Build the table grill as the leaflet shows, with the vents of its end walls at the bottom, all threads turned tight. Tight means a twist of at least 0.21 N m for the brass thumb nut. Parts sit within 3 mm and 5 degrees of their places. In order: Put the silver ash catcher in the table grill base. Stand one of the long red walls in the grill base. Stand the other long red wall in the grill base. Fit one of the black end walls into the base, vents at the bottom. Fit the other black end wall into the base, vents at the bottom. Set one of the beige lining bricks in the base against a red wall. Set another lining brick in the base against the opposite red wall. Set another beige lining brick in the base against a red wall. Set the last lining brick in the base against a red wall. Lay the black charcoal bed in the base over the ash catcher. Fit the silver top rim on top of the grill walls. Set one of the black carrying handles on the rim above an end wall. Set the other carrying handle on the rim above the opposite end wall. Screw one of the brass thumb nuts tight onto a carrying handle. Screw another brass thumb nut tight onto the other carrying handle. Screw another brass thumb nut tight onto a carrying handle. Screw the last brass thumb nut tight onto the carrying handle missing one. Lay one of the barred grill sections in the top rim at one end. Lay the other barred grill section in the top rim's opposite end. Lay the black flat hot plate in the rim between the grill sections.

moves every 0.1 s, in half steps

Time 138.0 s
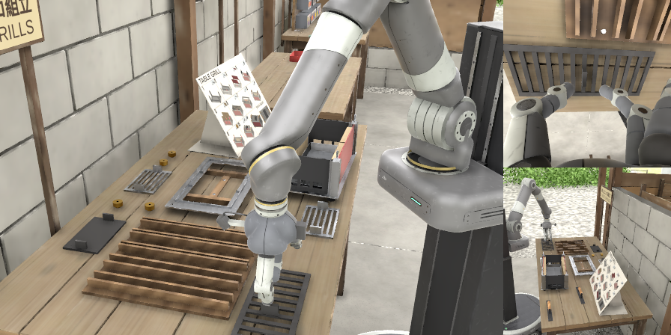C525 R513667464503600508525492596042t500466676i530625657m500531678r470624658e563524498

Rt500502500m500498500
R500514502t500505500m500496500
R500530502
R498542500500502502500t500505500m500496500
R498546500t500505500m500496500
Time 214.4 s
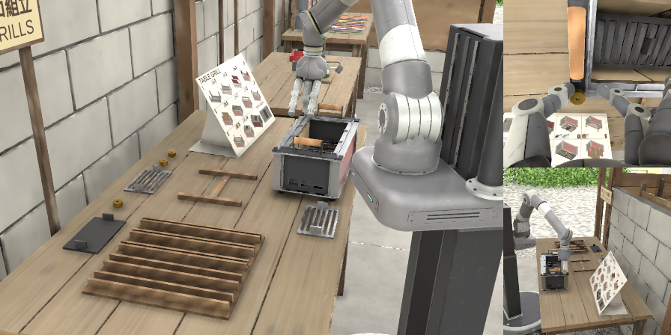C525 R553644674498600494468494406035t500468676i530622659m500527678r470622659e585531594

R522500562t500509498
R506502550t500503499
R483502512t500499500i500501499r500501499
R468498500t500497501
R461500511m500494499
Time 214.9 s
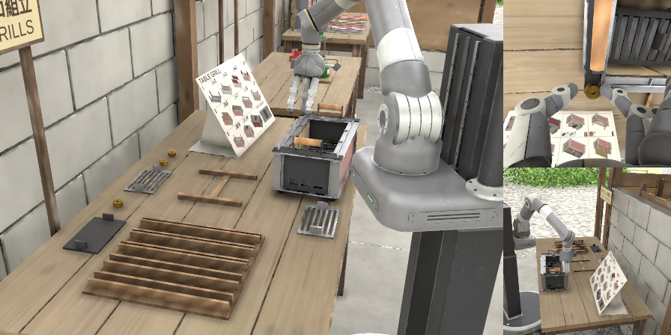C525 R551644681498600493468493406036t500472675i530623658m500532679r470623658e583537600

R471502522m500493498
R480500519m500492498
R477498477m500491498
R476500437m500491498
R494498450i500501500m500498500r500501500
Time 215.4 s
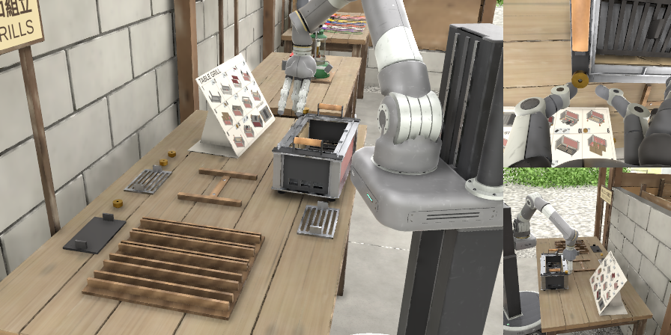C525 R544644676498600494468494405031t500469677i530623658m500524677r470623658e580536598

R519498488m500502501
R534502498t500504499m500504501
R539500489
R531500474t500506498
R521500477t500508498
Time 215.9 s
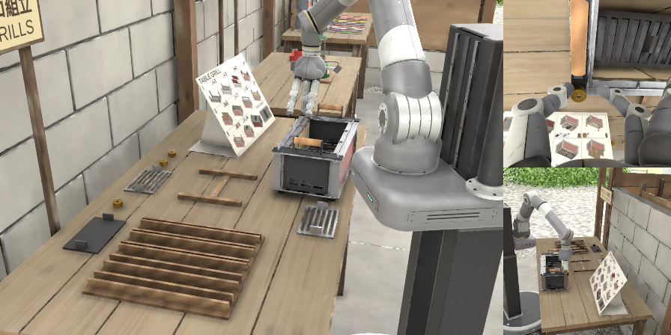C525 R552644674498600494468494406038t500466677i530624657m500527678r470624658e584532595

R521500520t500509498
R522500562t500509498
R507502552t500503499
R483502512t500499500
R468498500t500497501m500495499r500500499
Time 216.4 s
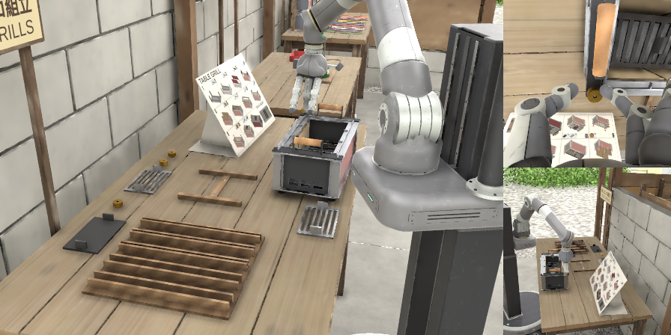C525 R553644681498600493468493406036t500473675i530624657m500532679r470624658e584537600

R461500509m500494499
R471500522m500493499r500501499
R480500519m500492498
R477500477m500491498
R476500437m500491498
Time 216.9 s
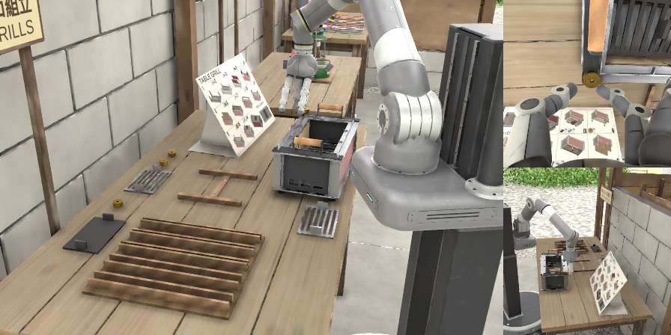C525 R545645680498600493468493406031t500471676i530624657m500525677r470625657e580538600

R494496450m500498500
R519496488m500502501
R536502499t500504499m500504501
R541500489t500505499
R529500474t500506498
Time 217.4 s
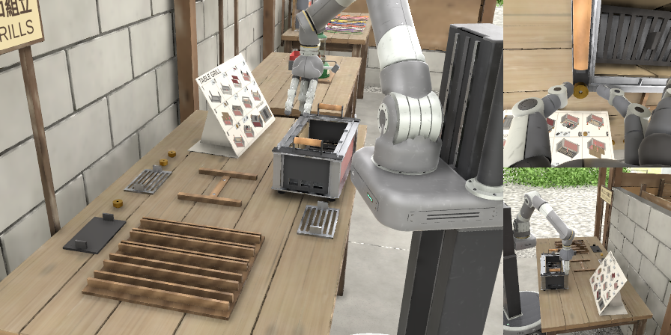C525 R551644675498600494468494405038t500465677i530624657m500527678r470625657e583533596

R519500477t500508498
R521500520t500509498
R524500561t500509498
R508502549t500503499i500501499
R483502512t500499500
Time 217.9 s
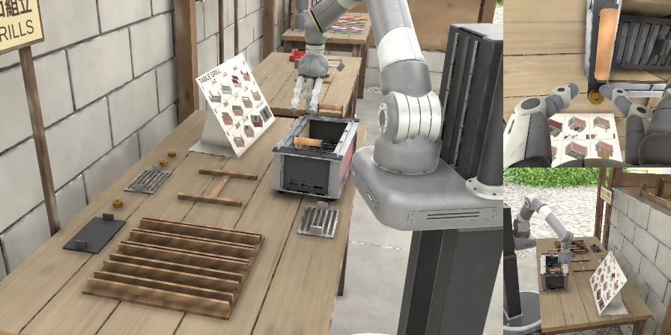C525 R555644681498600493468493406034t500473675i530624657m500531679r470625657e584537599

R466498500t500497501m500496499
R459500509m500494499
R469500522
R480500519m500492498
R477500477m500491498
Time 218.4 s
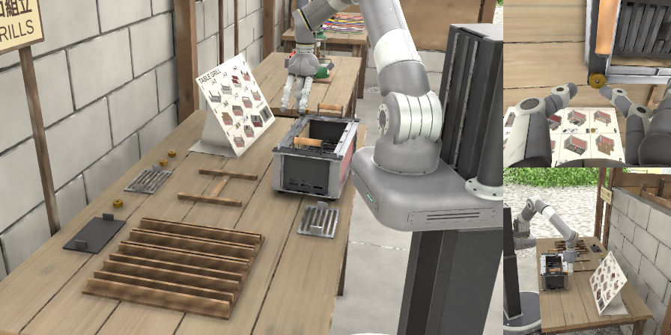C525 R547644683498600493468493406035t500471676i530625657m500529678r470625657e580540602

R476500437m500491498
R494496450m500498500
R519496488m500502501
R534502498t500504499m500503501
R539500489t500505499
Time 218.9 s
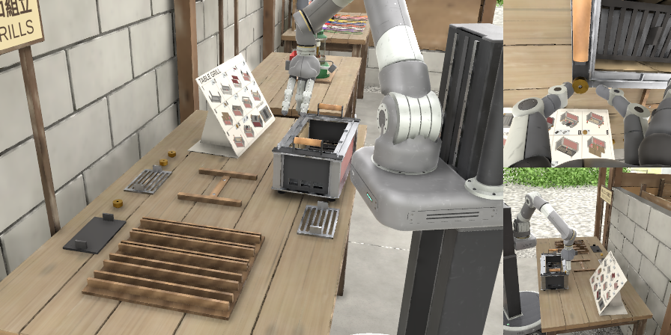C525 R549644676498600494468494405037t500465677i530625657m500526678r470625657e582534596

R531500476t500507498m500502500
R520500471t500508498e518484484
R507500477t500510498
Rt500510498
R496500497t500510498
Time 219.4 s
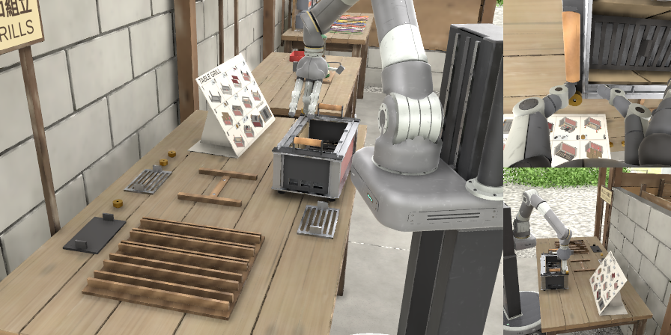C525 R553644672498600494467494406035t500469676i530625657m500527678r470625657e585531593

hold
hold
Rt500508498
hold
R498500514
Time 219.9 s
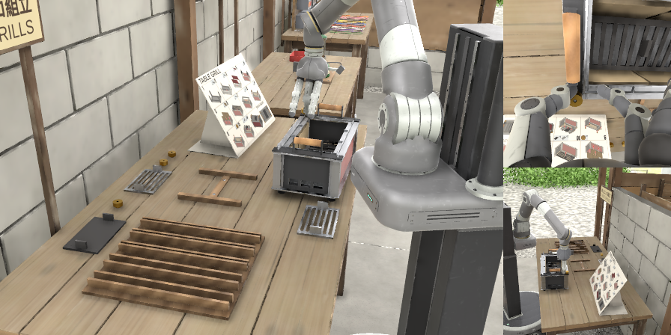C525 R553644672499600494467494406032t500472676i530625657m500527678r470625657e585531593

R511498551
R513498569t500504498
R497502539t500499500
R478502505t500495501
R464498505t500494502m500494499
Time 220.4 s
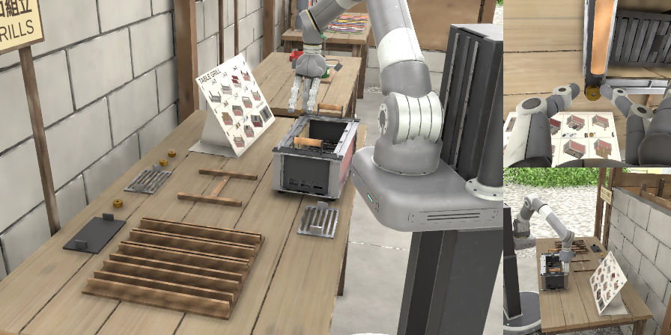C525 R552644681498600493468493406034t500474675i530625657m500532679r470625657e584537600

R466500515m500493499
R475500523
R481500509m500491498
R475500463t500499500m500491498
R480500436m500493498
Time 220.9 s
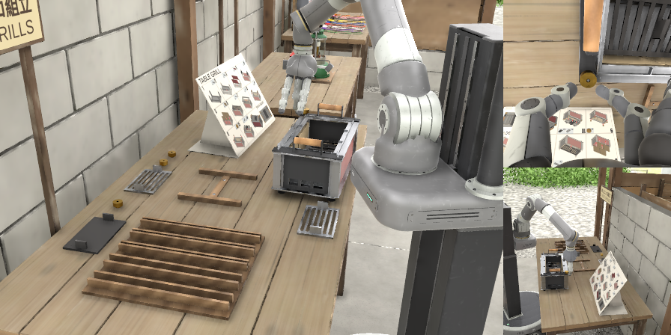C525 R545645678498600493468493406030t500471676i530625657m500524677r470625657e581538600

R501496462m500501500
R524498495m500503501
R538502497t500505499m500504501
R538500483t500506499
R527500472t500507498
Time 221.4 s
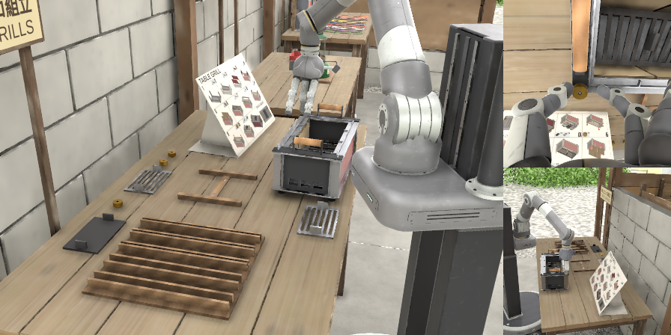C525 R551644674498600494468494406038t500465677i530625657m500527678r470625657e583533595

R519500488t500509498
R523500535t500510497
R520500564
R501502540t500502499
R476502505t500498501
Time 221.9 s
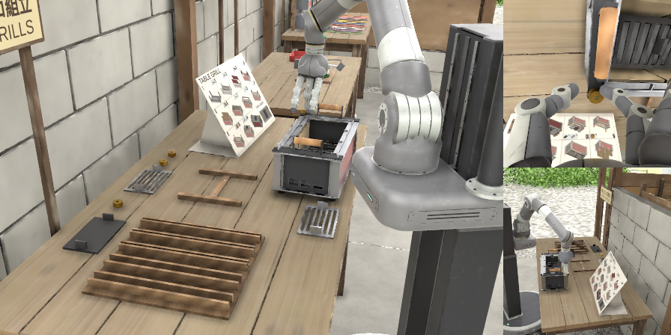C525 R554644681498600493468493406034t500474675i530625657m500532679r470625657e585537600

R464498501t500497501m500494499
R464500515502500500500t500497501
R475502525m500493499
R481500509m500491498
R475500461
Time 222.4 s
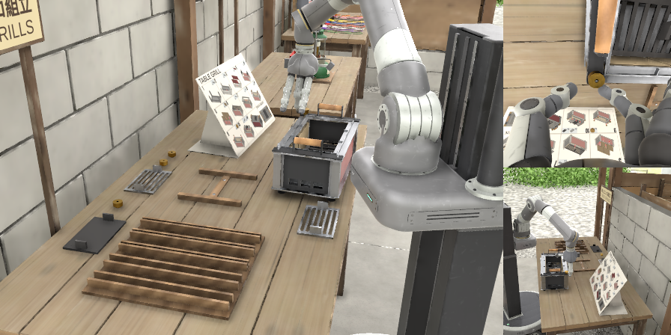C525 R546644682498600494468493406032t500471676i530625657m500527678r470625657e581540601

R480498436m500493498
R501496462m500501500
R524500495m500503501
R538502497
R538500483t500505499
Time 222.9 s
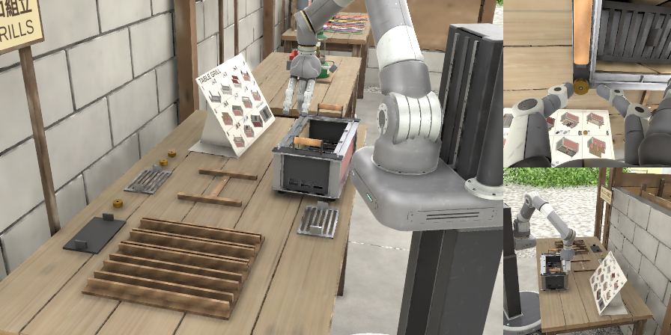C525 R549644676498600495468494405037t500466677i530625657m500526678r470625657e582534596

R527500472t500507499
R521500487t500509498m500501500
R523500535t500510498
R520502562t500508498
R501504538t500501500
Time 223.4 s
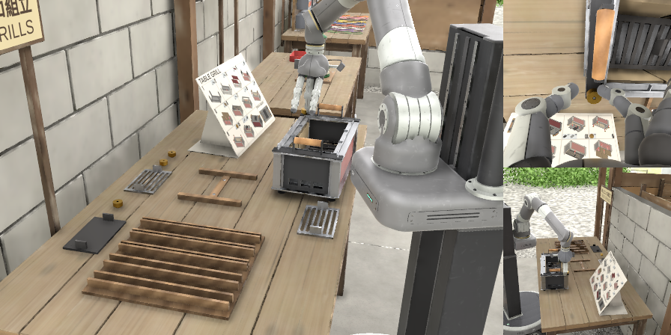C525 R555645681498600493468493406033t500474675i530625657m500531679r470625657e585536599

R476500505t500498501
R462498503t500497501m500495500
R464500515m500494499
R475500525t500498500m500493499
R481500509m500491498
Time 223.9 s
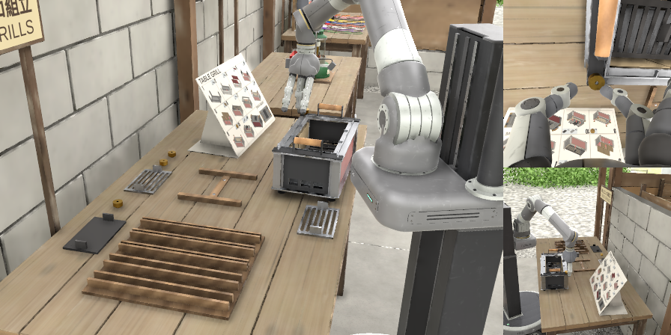C525 R547644684498600494468493406037t500471676i530625657m500532679r470625657e581540601

R475500461
R478498436m500493498
R501496462m500501500
R524500495
R538502497t500504499m500503501
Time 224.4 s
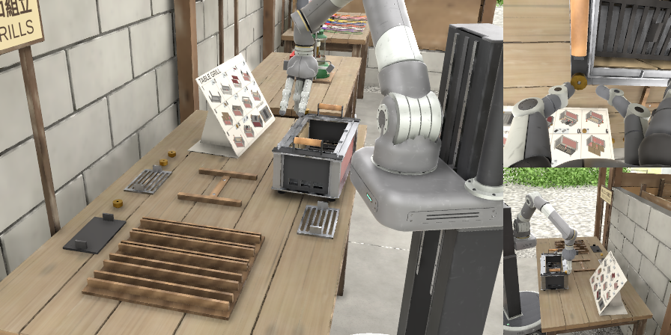C525 R547644676498600495469494405035t500467677i530625657m500526678r470625657e581534596

R538500483t500505499
R529500472t500507499
R521500487t500509498
R523500535t500510498
R520502562t500509498
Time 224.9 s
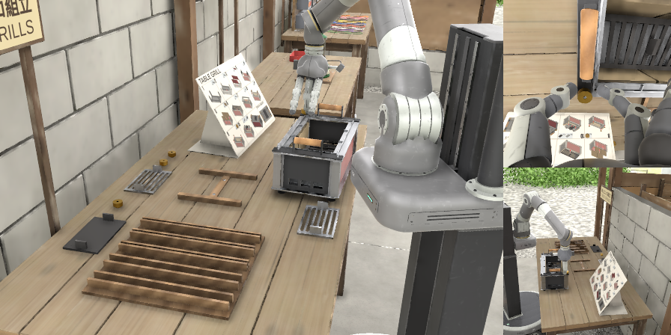C525 R555644679498600494468494406031t500472675i530625657m500527678r470625657e584533596

R501504538t500502500
R476500505t500498501
R462498503
R464500515m500495499
R475500525t500498500m500493498
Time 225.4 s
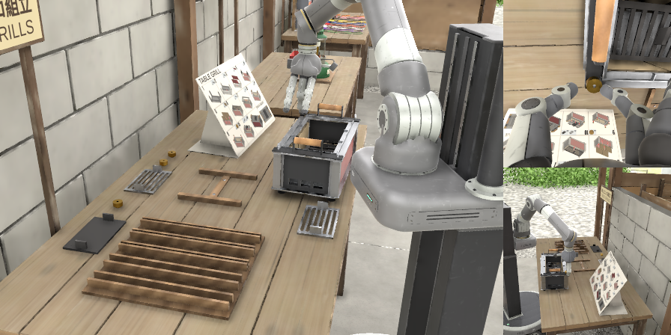C525 R549644683498600493468493406037t500472676i530625657m500532679r470625657e581538600

R479500509m500492498
R475500461m500491498e501476480
R480498436m500493498
R503496461m500499500
R524500495m500503501
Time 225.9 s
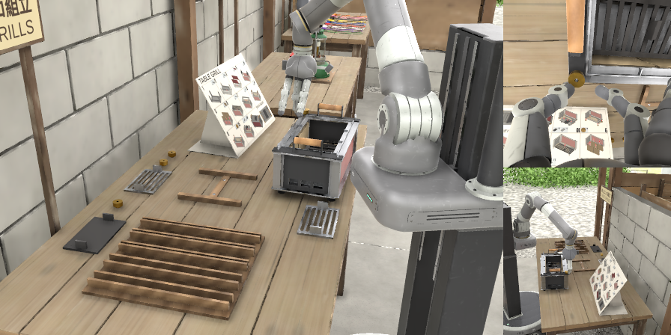C525 R545644676498600495469495405034t500466677i530625657m500524677r470625657e581534597

R536502497t500505499
R536500483t500505499
R529500472t500507498
R521502487t500509498
R523500535t500510498
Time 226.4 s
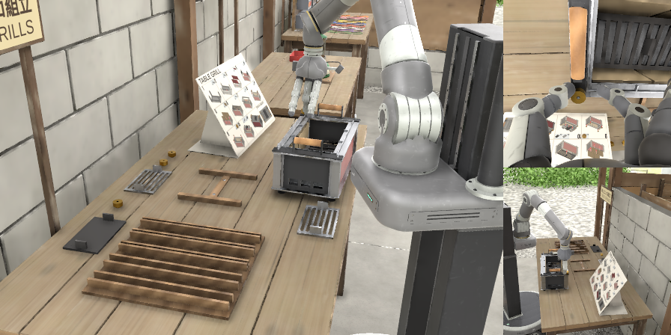C525 R553644674498600494468494405034t500469676i530625657m500527678r470625657e585532594

R520500562
R499502538t500501500
R476500505t500498501
R464500503m500495499
R462502515t500497500m500495499
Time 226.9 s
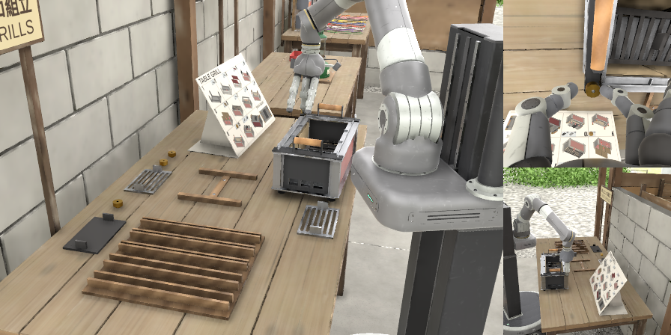C525 R551644681498600493468493405037t500472676i530625657m500533679r470625657e583537600

R469502526t500498500m500493499
R483502524m500491498
R494500515m500491498
Rm500491498
hold
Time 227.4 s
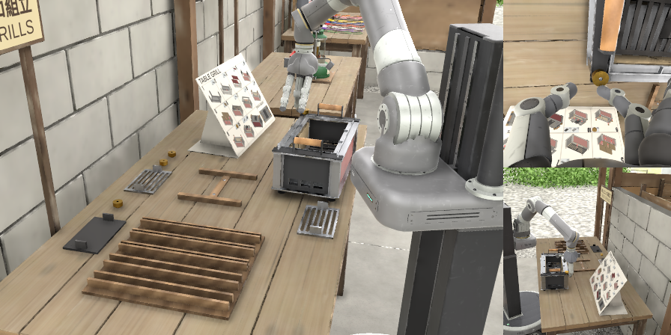C525 R547644685498600494468493406032t500471676i530625657m500526678r470625657e581541603

hold
R489500459
R478500424
R493498444m500500501
R517498488m500504501
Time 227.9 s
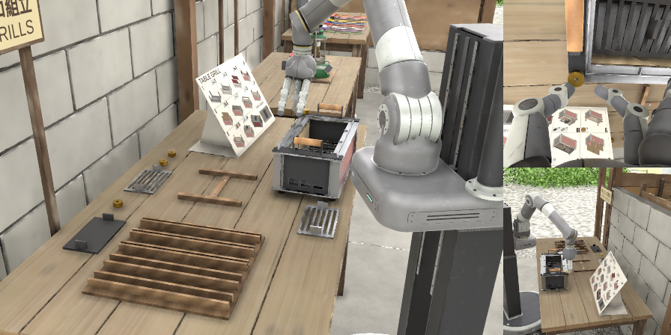C525 R544644676498600495468495405033t500467677i530625657m500523677r470625657e581534597

R534502500t500504499
R543500488t500505499
R535500473m500502500
R525500477t500509498
R521500520t500510498
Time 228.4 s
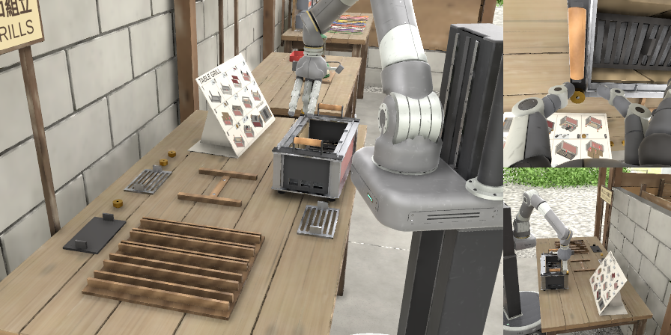C525 R553644674498600495468494405035t500468676i530625656m500527678r470625657e585531594

R522500562t500509498
R506502550t500503499
R483502512t500498500
R466498500t500497501
R457502510m500496500
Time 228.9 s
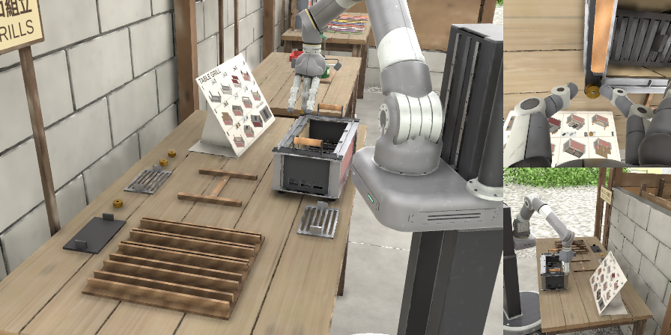C525 R551644681498600494468493405036t500472676i530625657m500532679r470625657e584537600

R467504522m500494500
R481502523m500492499
R489500495m500492498
R494500469m500492498
R508502467494500503500m500494499
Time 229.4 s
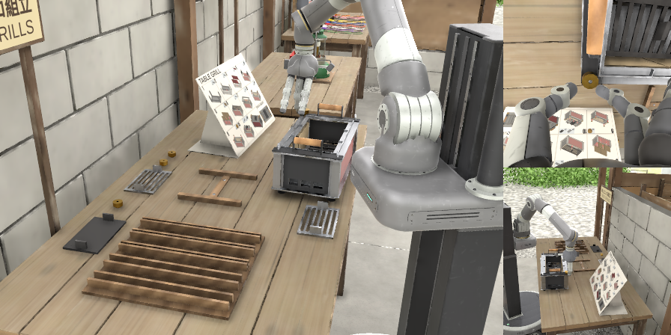C525 R547644680498600493468493406030t500471676i530625657m500524677r470625657e581538600

R522504481489500506500m500501500
R520506495m500503501
hold
hold
Rm500501500
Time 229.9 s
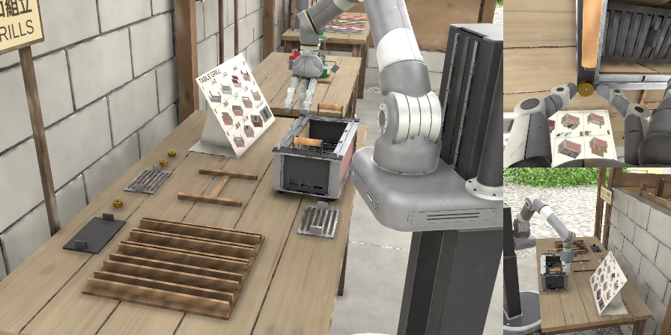C525 R550645678496599489468488406032t500471676i530625657m500526678r470625657e583538600

Rt500504500m500495500
Rt500505500
Rt500505500m500495500
Rt500502500m500494500
Rt500506498i500499501m500492497r500499501
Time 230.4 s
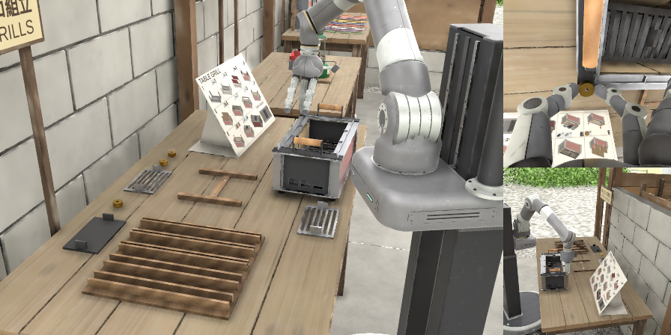C525 R550645678496599489468488406023t500474676i530625657m500521679r470625657e583538600

Rt500516493i500494505m500476489r500494505
Rt500526488i500493506m500462479r500493506
Rt500529487i500493506m500460477r500492506
Ri500492506m500459477r500492506
Ri500492506r500492506
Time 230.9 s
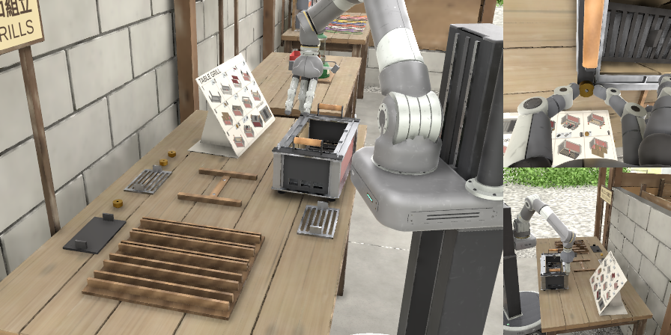C525 R550645679496599489468488406019t500477675i530615665m500519677r470614665e583538601

R500498498500502500500i500492506r500492505
R500498500500514500500i500492505r500492505
R500498500500528500500i500492505r500492505
R500498498500536500500i500494504r500492505
R500498500500536500500i500493504r500492505
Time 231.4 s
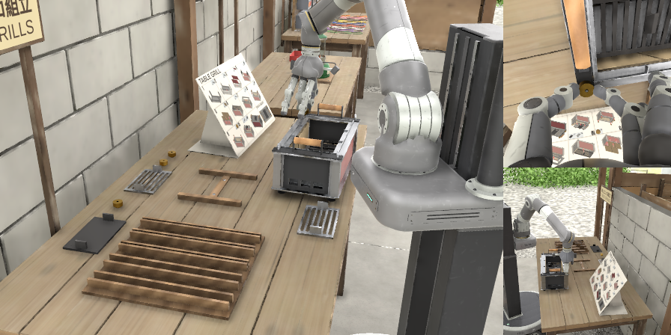C525 R550645679494599490449488415019t500477675i530604672m500519677r470602673e583537600

R500498500498534500500i500496502r500493503
R500498498500536500500
R500498498500536500500i500498501r500497501
R500498498500534500500
R500498498500534500500
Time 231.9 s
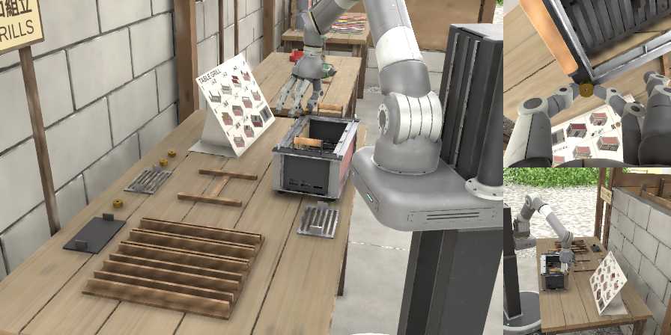C525 R550645679491599492424488436019t500477675i530599675m500520677r470596676e582536598

R500498498500536500500
R500498498500536500500
R500498498498534500500
R500498498498522500500
R499498496500510500500
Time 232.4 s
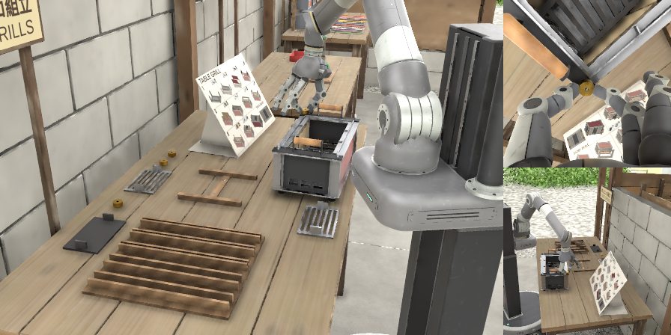C525 R550645679490599495411488457019t500476675i530599675m500519677r470596676e581534596

hold
R501498494
R501498494498502500500
R501498494498510500500
R501498494498518500500
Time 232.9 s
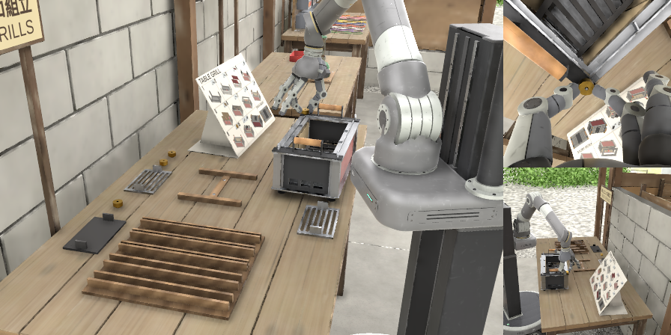C525 R549645680489599496408489462018t500476675i530599675m500518677r470596676e580534596

R501498492498520502500
R503498492498520502500i500499500m500461478r500499501
R503498490
hold
R502498488496504501500i500497501m500462479r500499500
hold
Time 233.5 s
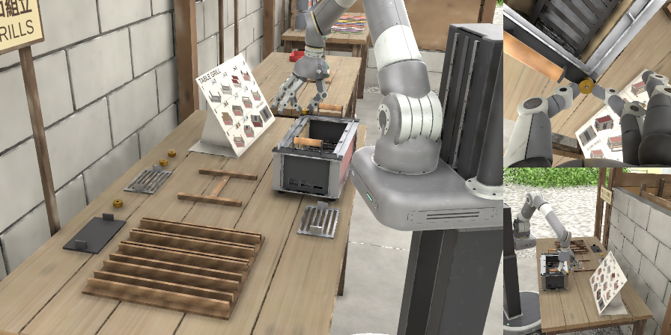C525 R549645680489599498405488471018t500476675i530596676m500517677r470594677e580533595

hold
R501498496500500500500
hold
hold
hold
R500498498500500500500
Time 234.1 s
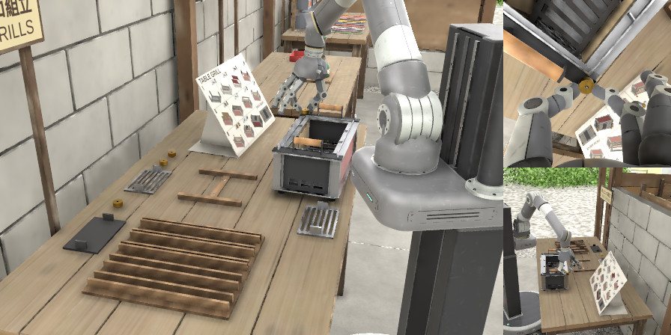C525 R549645680489599499405489470017t500477675i530595676m500517677r470594676e580533595

hold
hold
hold
R500500498500500500500
hold
R500498498
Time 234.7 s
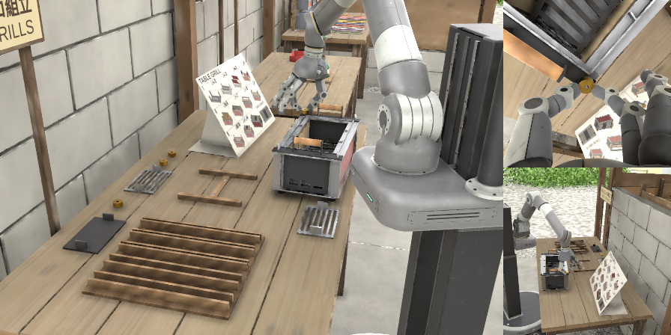C525 R549645680489599499405489470016t500478675i530595676m500517677r470594676e579533595

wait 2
Rt500515494m500478490
Rt500501500m500498500
Rt500499500m500501500
Rt500498500m500502500
Rt500497499m500503499
Rt500494500i500507497m500507500r500507497
Rt500493500i500516491m500508500r500518490
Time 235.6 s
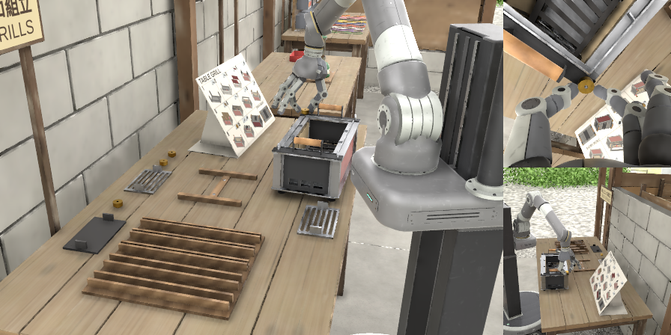C525 R549645680489599499405489470026t500473675i530596676m500522677r470596676e579533595

Ri500517490m500506501r500520489
Rt500499501i500516489r500518488
Rt500501500i500514490r500513490
Ri500510492r500505495
Rt500501500i500507494r500503497
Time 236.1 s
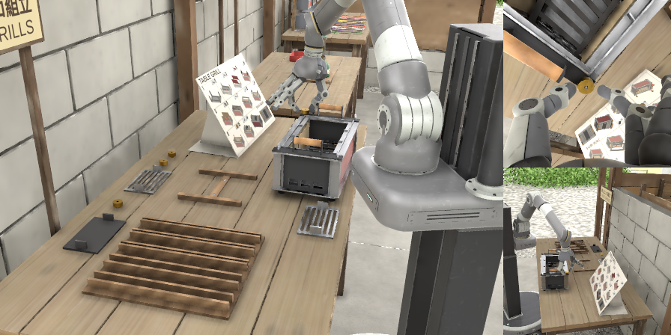C525 R549645680489599499405489470035t500469676i530620660m500528678r470617663e579533595

Rr500503497
Ri500503498r500505496
hold
R502488498496502501500t500492500m500508500r500506495
R503464492494504501500t500484500m500516500r500505496
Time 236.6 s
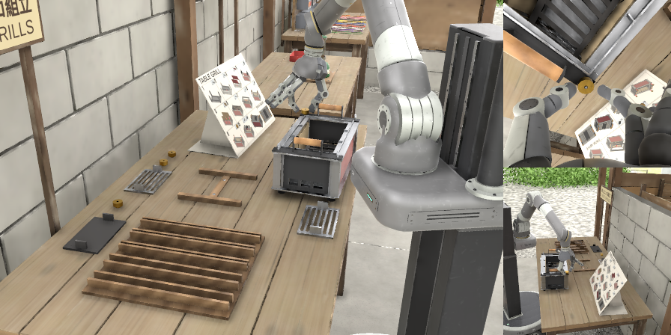C525 R549644680489599498405489471037t500469676i530625656m500529678r470620661e580533595

R484448482496504501500m500515500r500505496
R441450467
R406466456498506500500
R393486453498518498500r500502498
R400496456498536498500
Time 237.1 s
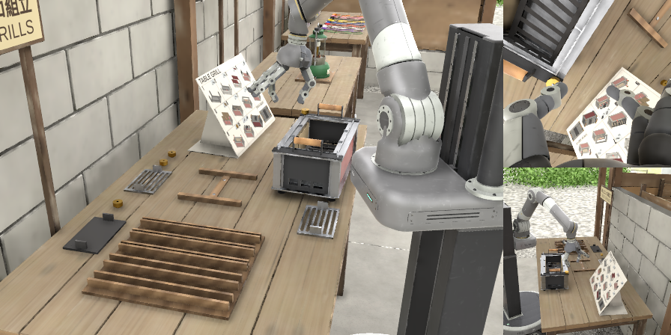C525 R532634671489599497403488479066t500454676i530625657m500544678r470623659e573528588

R410498459496558499500
R425500463494572499500r500503497
R434500470494576501500
R438498474494576501500
R440498473494578501500
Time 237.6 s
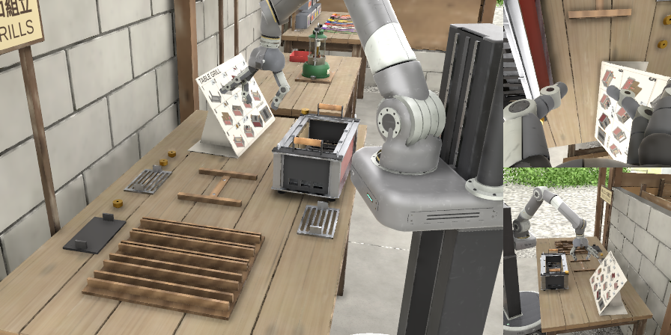C525 R511634661488599499410490543066t500454676i530625657m500544678r470622659e561527581

R442498473496578502500
R444498475497576504500
R446498475497576504500
R446500475497576504500
R446500473497576504500
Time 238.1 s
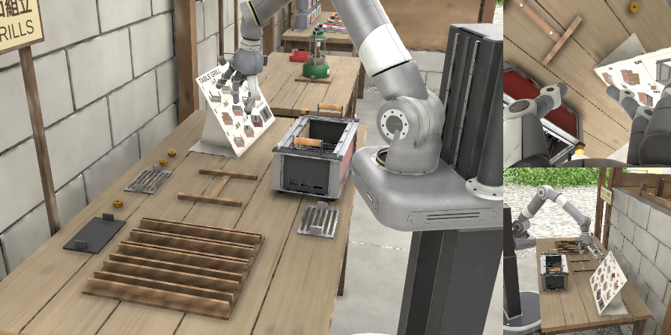C525 R495634654487599505464491593066t500454676i530625657m500544678r470622659e551526573

R444500473497576506500
R442500475499576506500
R440500473501576506500
R436502472501578506500
R432504470501578506500
